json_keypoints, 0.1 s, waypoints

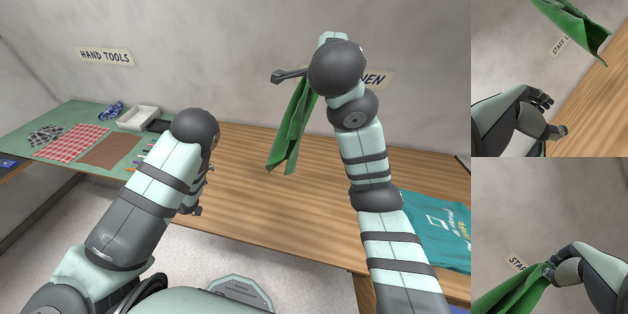R 595 -76 1382, 70 -9 -71, 70 -10 71, 0, tips 12 39 102, 15 51 106, 2 48 105, -11 43 102. L 463 210 1004, 56 -12 -82, -79 20 -58, 43, tips 12 -11 105, 18 -67 105, 3 -67 105, -11 -68 102. Base. Head 14 48. Camera 131 15 1526, 65 16 -74, 24 -97 0
{"right": {"points": [510.6, -65.0, 1466.8, 587.8, -75.3, 1374.9, 601.7, -77.4, 1389.1], "thumb": [12.4, 39.4, 101.7], "index": [15.5, 50.7, 105.8], "middle": [2.4, 48.4, 105.0], "ring": [-10.5, 42.8, 101.9]}, "left": {"points": [395.1, 225.0, 1102.0, 437.5, 216.2, 985.7, 487.8, 203.8, 1022.3], "thumb": [12.0, -11.2, 104.6], "index": [17.6, -67.1, 105.4], "middle": [3.5, -67.5, 105.4], "ring": [-10.9, -67.7, 102.0]}, "base": [0.0, 0.0, 0.000], "head": [0.245, 0.837]}

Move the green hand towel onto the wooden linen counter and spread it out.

{"right": {"points": [511.2, -61.9, 1467.1, 588.4, -72.5, 1375.3, 602.3, -74.5, 1389.4], "thumb": [16.1, 59.9, 90.2], "index": [16.3, 31.3, 97.6], "middle": [3.5, 40.2, 100.8], "ring": [-10.5, 43.7, 101.9]}, "left": {"points": [395.9, 226.8, 1101.3, 438.1, 217.7, 984.9, 488.7, 205.3, 1021.7], "thumb": [12.1, -11.0, 104.6], "index": [17.5, -66.5, 105.4], "middle": [3.5, -66.8, 105.4], "ring": [-10.9, -67.9, 102.1]}, "base": [-2.8, -15.4, -0.008], "head": [0.251, 0.834]}
